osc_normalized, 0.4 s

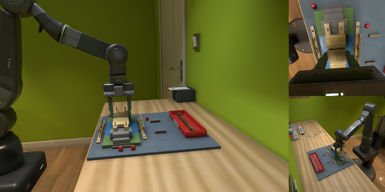R 512 14 920, 0 0 -100, 100 -1 0, 56. Base. Camera 529 -765 1148, 10 97 -21, 99 -11 -4

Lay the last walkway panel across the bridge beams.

[-0.001, 0.004, -0.027, 0.000, 0.000, 0.000, 0.16, 0.000, 0.000, 0.000]
